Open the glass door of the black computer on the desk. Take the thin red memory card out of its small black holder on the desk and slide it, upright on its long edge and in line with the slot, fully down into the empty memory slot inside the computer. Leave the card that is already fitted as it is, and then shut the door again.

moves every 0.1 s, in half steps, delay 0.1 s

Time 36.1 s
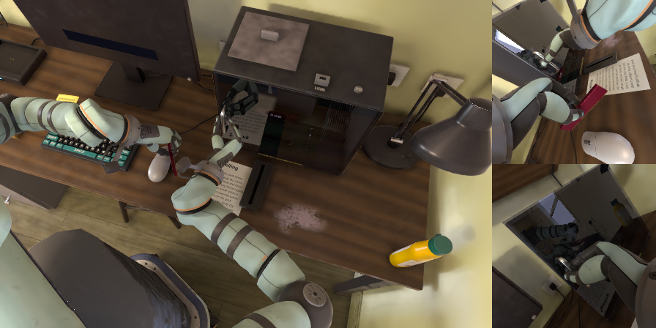C565 R481650351477501597597500523000t513534605i518545606m504542606e518640252 L449667339509600502406509466003t512468604i518454605m503452605e357650355

R500496494t504528483i498476488m501489493
R497498488t505533478i499472484m501488493
R495498470502498500500
R494498450504496500500t505530480
R494496422506496502500t505530480 L500494494t502489496m500503499
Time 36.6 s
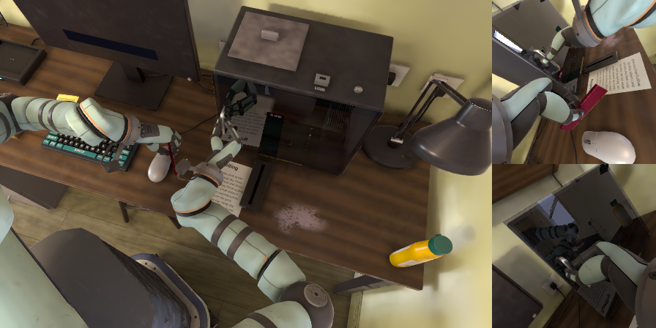C565 R480650347475500597597500525000t513538602i518543606m504537603e519641248 L449667340509600501406509466003t512468604i518454605m503452605e357650355

R498496412506496502500
R504498408506494502500t505531480i497474485
R509498403506494502500
R517496401506496500500
R523496401506496500500t505531479
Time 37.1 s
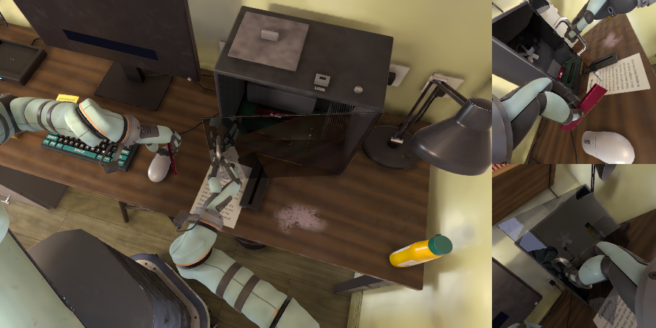C565 R481650321471495596596500529000t513538603i518542605m504536602e525641228 L449667340509600502406509466003t512468604i518454605m503452605e357650355

R531496402506496500500
R537496404504496500500
R542496408502496500500
R548496412 L500498498
R554496417t506531480
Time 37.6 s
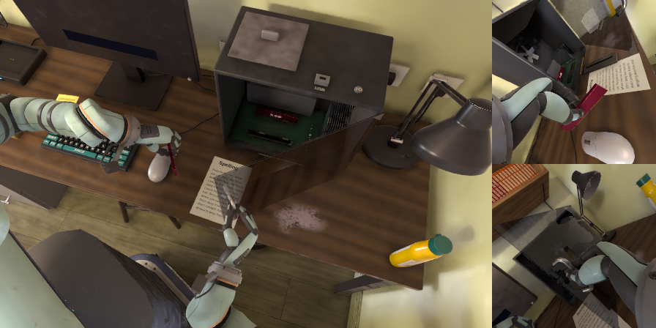C565 R490650295468493594595500532000t513539602i518542605m504536602e531627202 L449667339509600502406509467003t512468604i518454605m503452605e357650355

R558496419500498500500
R564496423e495410432
R569496429498500498500
R569496437
R565496445498502498500
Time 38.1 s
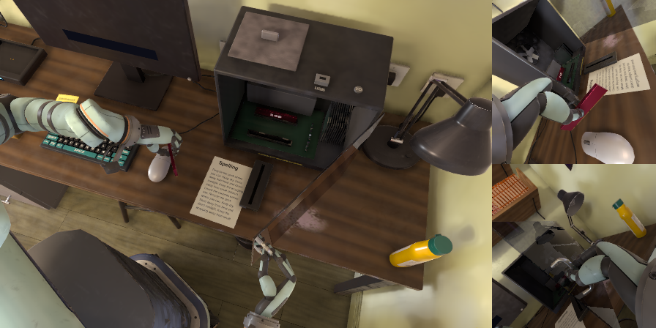C565 R508650275467495594594500533000t513539602i518542605m504535602e528604184 L449667339509600502406509466003t512468604i518454605m503452605e357650355

R548496460498502498500
R531496474498502498500
R513496485i496473484
hold
hold
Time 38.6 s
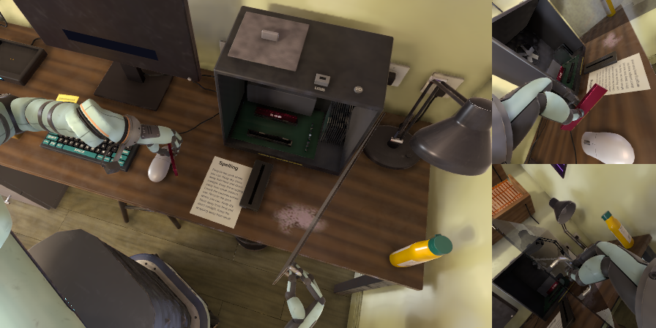C565 R516650269467497594595500533000t513540602i518543606m504536602e526597180 L449667339509600502406509466003t512468604i518454605m503452605e357650355

L510496502500496500500
L526496503500490502500
Rt506529481i496472483 L550496504500480502500
L574496502498474502500
L590498496500472502500
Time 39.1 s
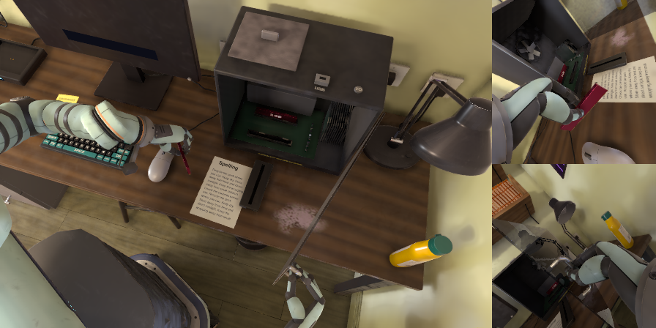C565 R516650269468497595595500532000t513540602i518543606m504535602e526597180 L458667340507600502410508456003t512468604i518454605m503452605e366653355

L596500489502472500500
L598502487504472500500
L598504487504470498500
L592504496506470498500
L584504506506468498500
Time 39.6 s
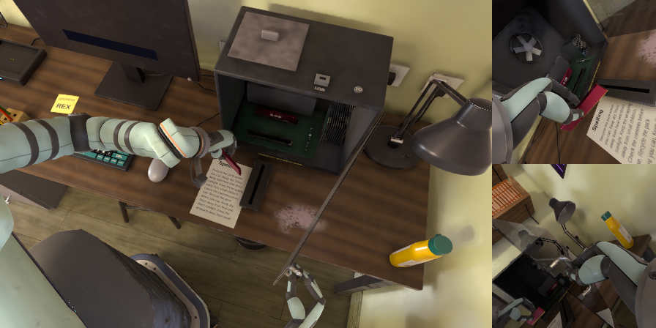C565 R516650269468496595595500532000t513540602i518543606m504535602e526597180 L485669338505600505426507434003t512468604i518454605m503452605e398656346

L573502519506466498500
L560498531506466500500e567468477
Rt507529480 L550496540504464500500e561462483
L542496546504464502500
L536494550504466502500
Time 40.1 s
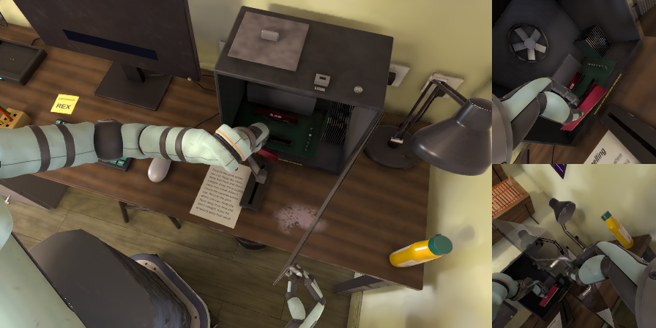C565 R516650269468496595595500532000t513540602i518543606m504535602e526597180 L504670347500599511453510412003t512468604i518454605m503452605e422647336

R496494496t507529481 L531494553504468502500
L522498547502474502500
L516504535502480500500
L509506524
L503504512500496500500
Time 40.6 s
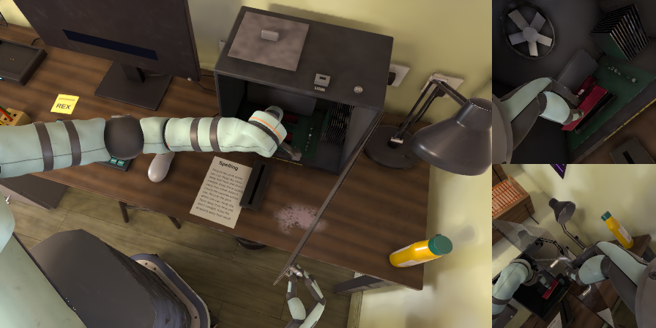C565 R517650269468496595595500532000t513540602i518543606m504535602e526597180 L511672358496599512473511404003t512468604i518454605m503452605e431638334

hold
L496496500500500498500
hold
hold
hold
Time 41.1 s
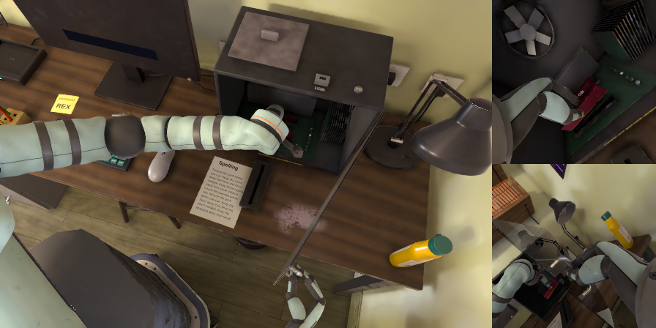C565 R517650269468496595595500533000t513540602i518543606m504535602e526597180 L511672359496599512474510404003t512468604i518454605m503452605e431638334

hold
Ri496471482
L494494498
hold
hold
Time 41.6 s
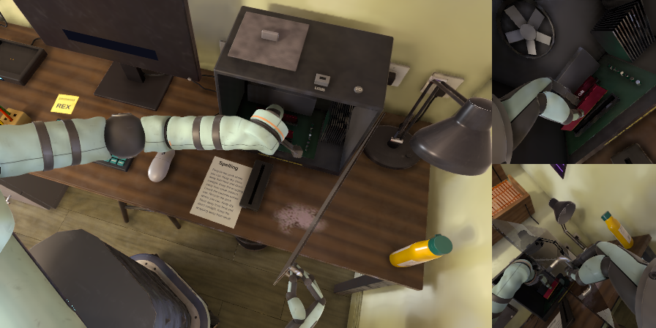C565 R517650269468496595595500533000t513540602i518543606m504535602e526597180 L511672359496599512474510404003t512468604i518454605m503452605e431638334

hold
L496498496502500500500
L494502496504498502500
L494506496506498504500
L496508498508498502500
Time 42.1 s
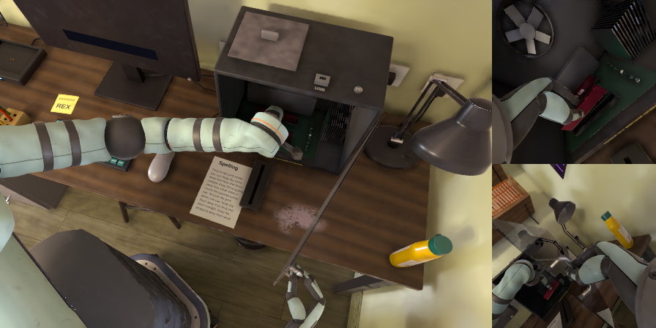C565 R517650269468496595595500533000t513540602i518543606m504535602e526597180 L511673359494599515474513404003t512468604i518454605m503452605e432638333

L496508498
Rt508529480 L496508498
L496506498
L496504498
L496500498500500500500
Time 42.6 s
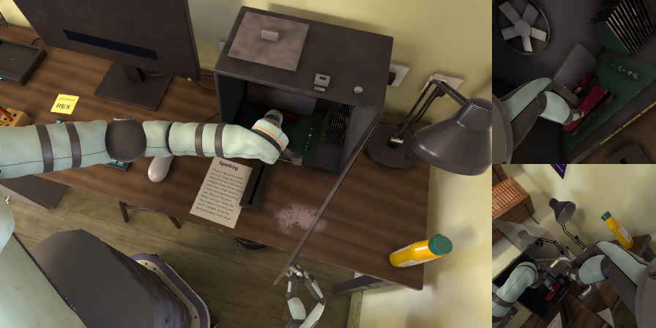C565 R517650269468496595595500533000t513540602i518543606m504535602e526597180 L511676359494598517475515404003t512468604i518454605m503452605e432639332

hold
hold
hold
hold
Rt508528481 L494496500500498500500t502481492i499513494m501507497
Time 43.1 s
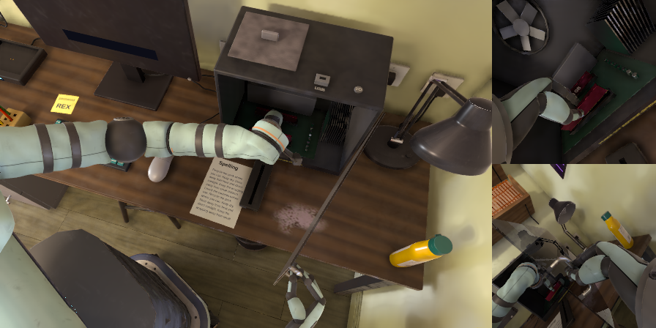C565 R517650269468496595595500533000t513540602i518543606m504535602e526597180 L511677359494598517475515404003t512468604i518454605m503452605e432639332

L494498502t504471484i499520489m501511494
L496502502502498504500t505468481i499522487m501512493
L498504502504498510500m500512494
L500506498505498512500i499522488
L500508498502500510500
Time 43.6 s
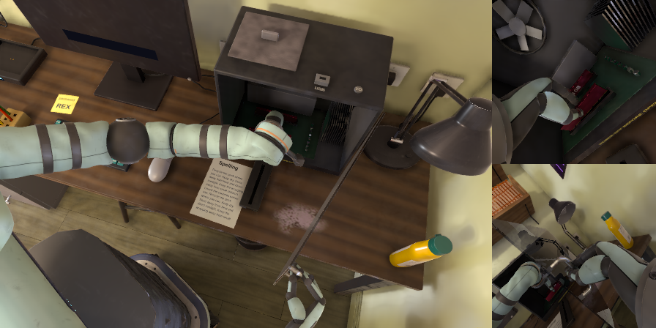C565 R516650269468496595595500533000t513540602i518543606m504535602e526597180 L511678359487597519476516404000t512467603i517454605m502453605e435636329

L500510498502500506500e518478489
Rt505529481 L498514498500500504500e512482495
L496518498e508492496
L496522498e504498496
L496524498e502500496
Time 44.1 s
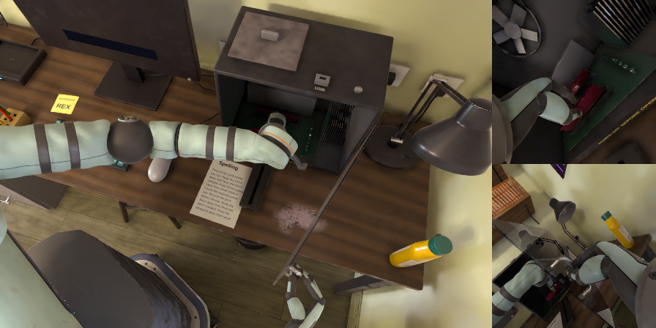C565 R516650269467496594595500533000t513541602i518544606m504535602e526597180 L511679359484596521475516405000t510466603i517454605m501453605e437632328

L494526500e502502496
hold
hold
L494516500
hold
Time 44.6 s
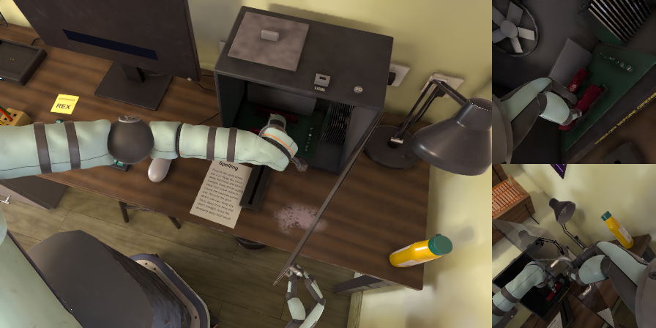C565 R516650269467496594595500533000t513541602i518544606m504535602e526597180 L511680359484597520475516404000t509466602i518454605m500452605e438632328

hold
Ri496470481 L494520500
L494522500
hold
L494522500
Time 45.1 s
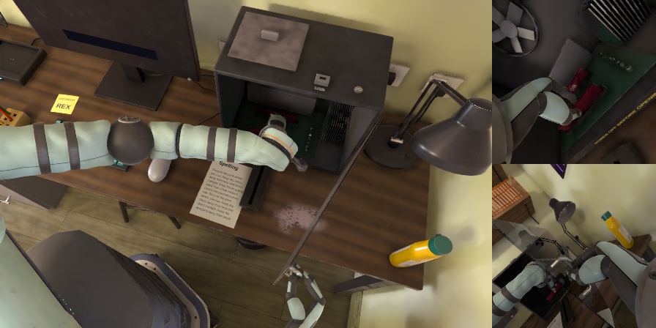C565 R516650269467496594595500533000t513541602i518543606m504535602e526597180 L511680359484596521475516404000t509465602i518454605m500452605e438632328

hold
hold
L494514500t504484493i499512495m502507497
L494506500t500501500i500501500m500501500
L494502498i500499500m500499500
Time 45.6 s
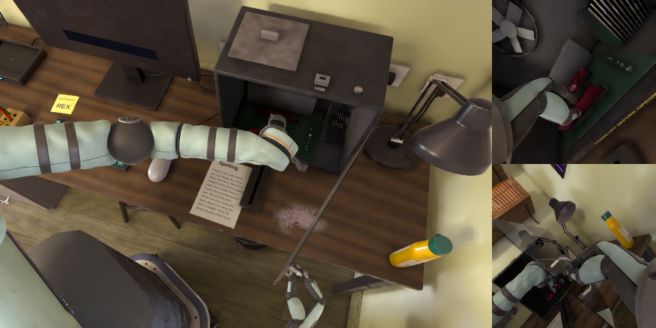C565 R516650269467496594595500533000t513541602i518543606m504535602e526597180 L512680359484597520475516404001t509466602i517453605m500451606e438632328

L494500498t500501500i500499500m500499500
Rt505528480 L494494498t501501500i500498500m500498500
L494490498t501502500i500498500m500498500
L494484498t502509501i500492499m501493499
L494476498t503510501m502494499
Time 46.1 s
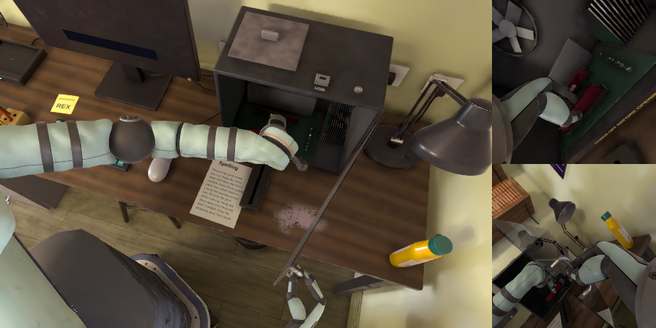C565 R517650269468496595595500532000t513541602i518543606m504535602e526597180 L511680359484597520475515404007t509469603i517450606m500448606e437633329

L492466494502502500500t503507502i500495500
Rm500495497 L489462486502506500500m502499500
L481474471506514498500t501501501
L464492458508522498500
L440504451510526496500e431568527
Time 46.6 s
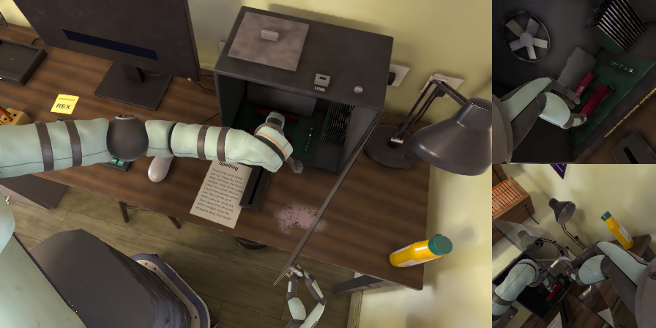C565 R517650269468496595595500532000t513541602i518543606m504535601e526597180 L509673355487596524468519407021t512478605i517444605m503443605e433636332

L418508454510528492500t501500500e412572536
Rt506528481 L400504467508526490500e396566539
L391498481503522488500e388552541
Rm500496498 L388494495501518488500e384534544
Ri497470481 L386492509499514488500e380516548
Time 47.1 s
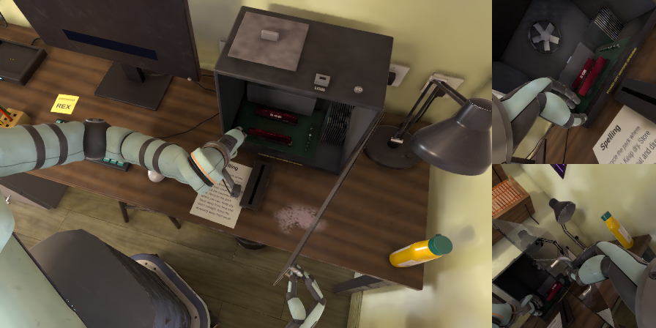C565 R517650269468496595595500533000t513541602i518543606m504534601e526597180 L482674347505595532449530420022t513478605i517444605m503444605e401656344

L389492523497510488500e376496552
L393492533497508488500e374478554
Ri497470481 L404494545498508490500e379456556
L418498552498506492500e390442549
L444500547498504494500
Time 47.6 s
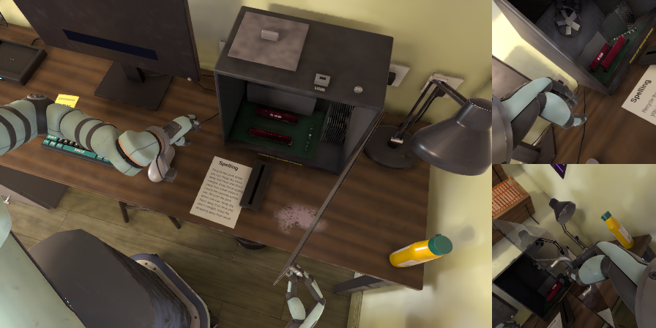C565 R516650269468496594595500533000t513541602i518543606m504534601e526597180 L456672357518594529445534424022t513478605i517444605m503444605e368648358

L468500534500504496500
L485500517
R496496496 L494498504
hold
hold
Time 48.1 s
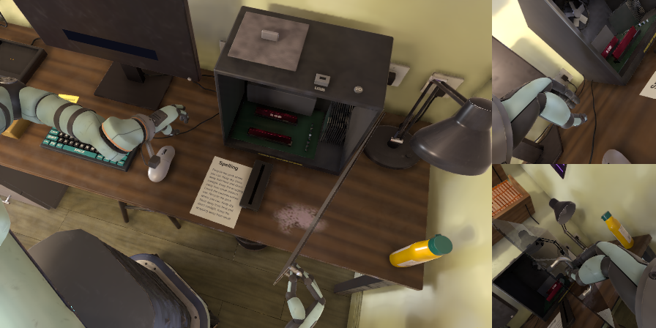C565 R516650269468496595595500533000t513541602i518543606m504534601e526597180 L452673362521594528444535425022t513478605i517444605m503444605e361643361

Rm500497499
hold
Rt506529480 L500498498
hold
hold
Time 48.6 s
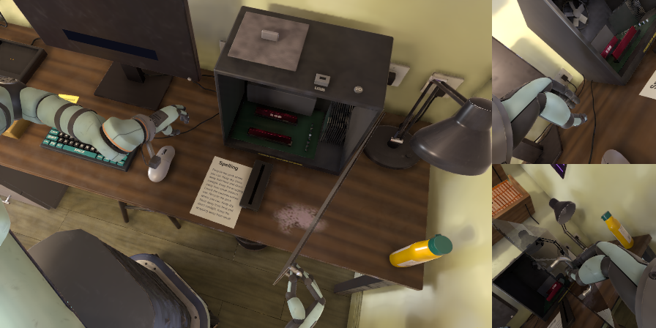C565 R516650269468496595595500533000t513541602i518543606m504534601e526597180 L452673362520594528444535425022t513478605i517444605m503444605e361644361

hold
R484496505
R469496518502500500500
R450496534504500500500
R432496549504500500500
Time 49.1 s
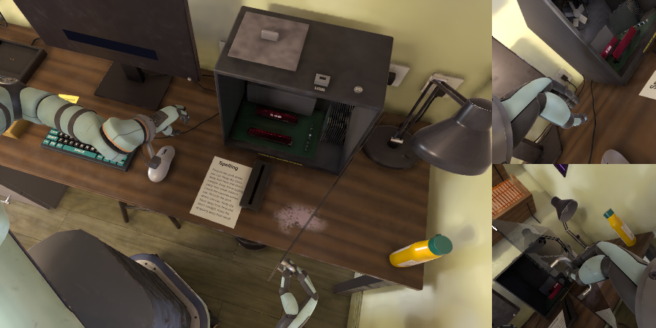C565 R511650273468495594595500532000t513540602i518543606m504534601e527602182 L452673362520594528444535425022t513478605i517444605m503444605e361644361

R427496564m500498499e521574555
R427496572502498502500e517580569
R432496577e510584576
R438496583502500500500t507530479e502584584
R446496587i497470480m500500501e496576588
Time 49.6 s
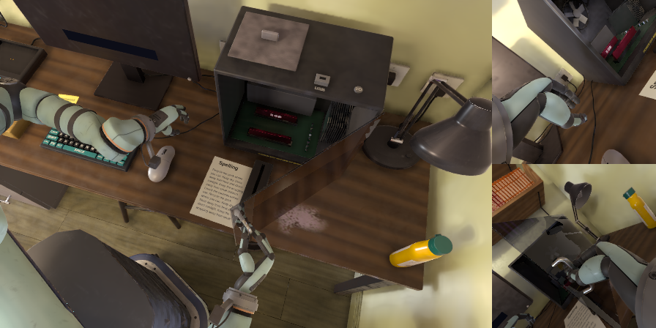C565 R493650291468493594595500532000t513540602i518543606m504533600e531620196 L452673362520594528444535425022t513478605i517444605m503444605e361644361

R452496590500500500500e489566595
R458496594498502498500m500501502e485554597
R465496598i497471481m500502502
R473498599496500498500
R481496599494502498500
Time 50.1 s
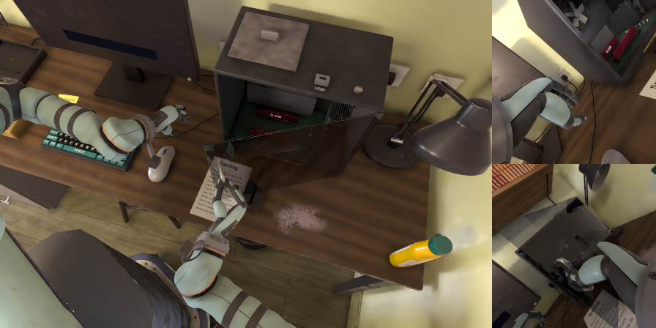C565 R481650320471494596596500529000t513538603i518541605m504532600e525641226 L452673362520594528444535424022t513478605i517444605m503444605e361643361

R489496597494504498500 L500498498
R495496594494504498500
R500496584492504498500t507533477
R503496572492504498500m500503503
R504496552496504498500
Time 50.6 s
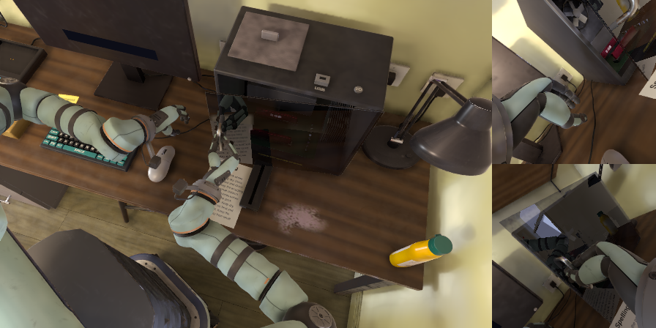C565 R480650344476500597597500524000t513539602i518541605m504532600e518642246 L452673362520594528444535424022t513478605i517444605m503444605e361644361

R506496532498502498500
R505496518
R504496510
R502496504
hold
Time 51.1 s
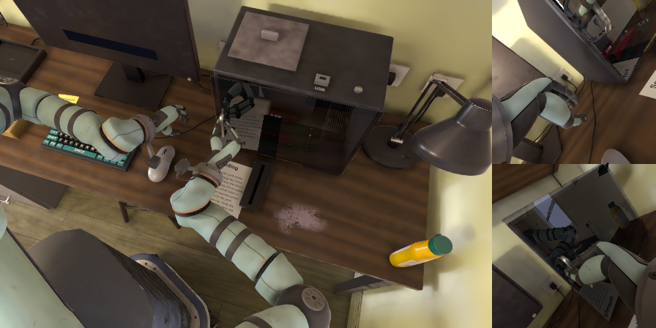C565 R481650350477502597597500523000t513539602i518541605m504532600e517641251 L452673362521594528444535424022t513478605i517444605m503444605e361644361

Rt508533476
Rm500504503
Rt506526484i497478488m500503503
Rt502510496i499492497m500501501
R502496496t500499500i500501500m500501500
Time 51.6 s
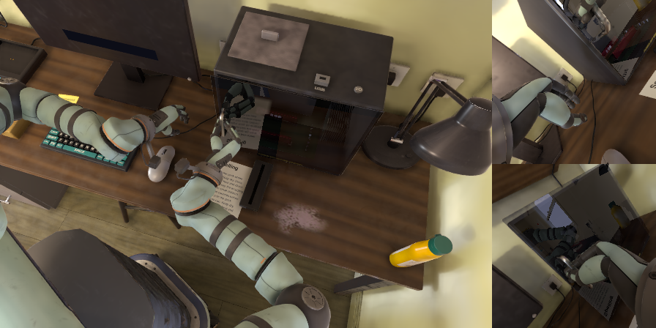C565 R481650350477502597597500523000t513539603i518541605m504532600e517641251 L452673362521594528444535424022t513478605i517444605m503444605e361644361

Rt500499500m500502500
Rt500498500i500503500m500503501
Rt500499500i500506501m500503501
Rt500495500i500509499m500510502
Rt499486501i500517499m500522504
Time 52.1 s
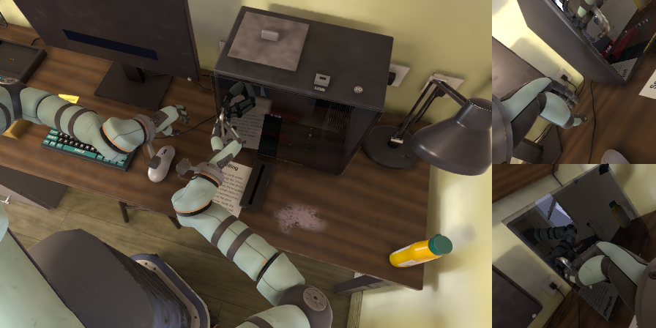C565 R481650350476502597597500524000t513536602i518544606m504535601e517641250 L452673362521594528444535425022t513478605i517444605m503444605e361644361

Rt499480502i501523498m500526504
Rt499485501i500515499m499516502
Rt500493501i500505501m499510501
Rt500498500m500504501
hold
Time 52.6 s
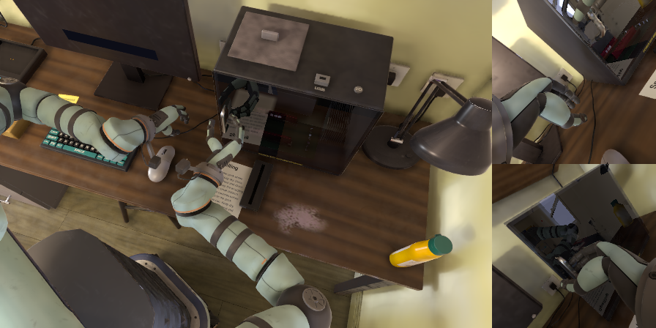C565 R481650350477502597597500523030t512519604i518562605m503560605e517641250 L452673362521594528444535425022t513478605i517444605m503444605e361644361

hold
R500498496
Rt500499500
hold
hold
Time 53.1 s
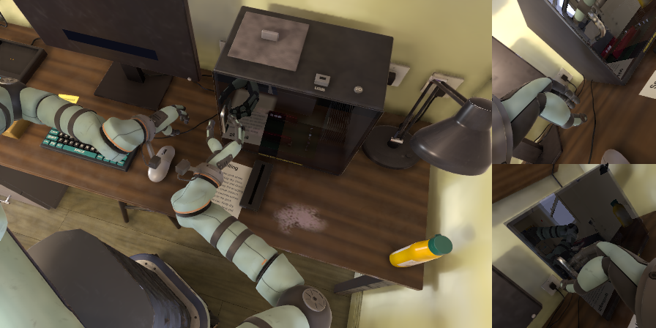C565 R481650350477502597597500523030t512518604i518561606m504561605e517641250 L452673362521594528444535425022t513478605i517444605m503444605e361644361

R500496496
R501496488
R505496476
R512496459
R515496445
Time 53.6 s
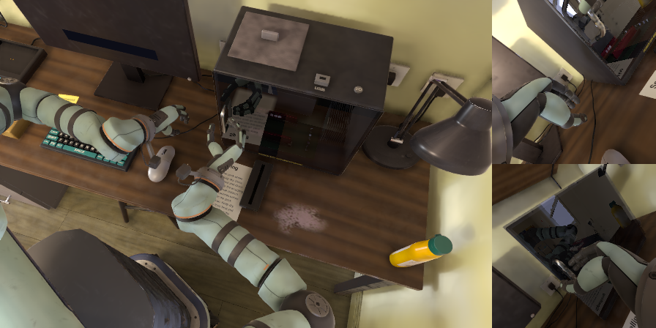C565 R482650345477502597597500523030t512518604i518561606m504561605e519641246 L452673362521594528444535425022t513478605i517444605m503444605e361644361

R515496441
R513496443
R510496455
R507496472e511492481
R503496486e508492496
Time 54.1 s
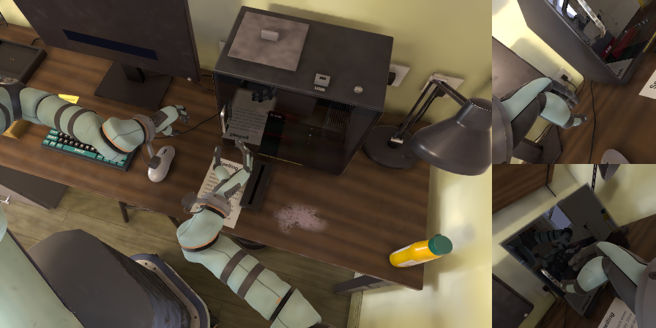C565 R486649332477502597597500523030t512518604i518561606m504561605e524640235 L452673362521594528444535425022t513478605i517444605m503444605e361644361

hold
hold
hold
hold
hold
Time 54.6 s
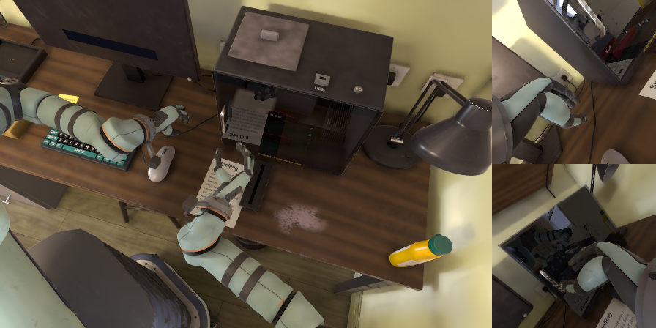C565 R486649331477502597597500523030t512518604i518561606m504561605e525639235 L452673362521594528444535425022t513478605i517444605m503444605e361644361

hold
hold
hold
hold
hold
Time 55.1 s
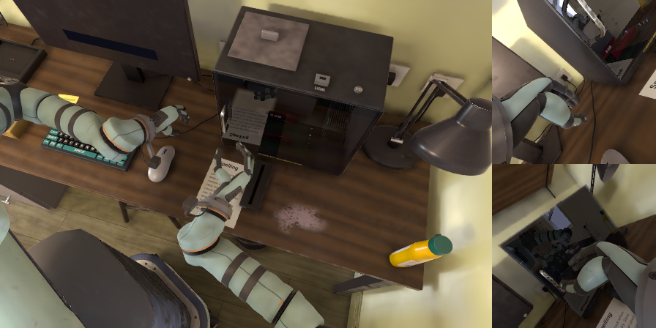C565 R486649331477502597597500523030t512518604i518561606m504561605e525639235 L452673362521594528444535425022t513478605i517444605m503444605e361644361

hold
hold
hold
hold
hold
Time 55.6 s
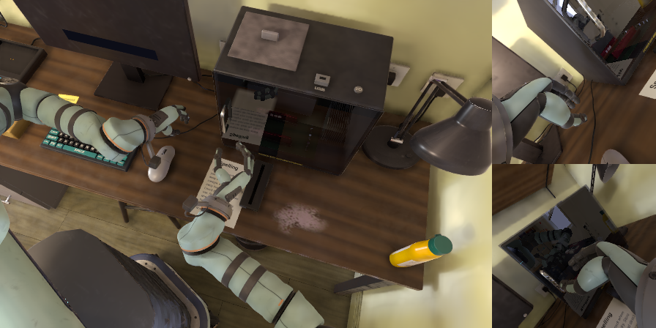C565 R486649331477502597597500523030t512518604i518561606m504561605e525639235 L452673362521594528444535425022t513478605i517444605m503444605e361644361

done
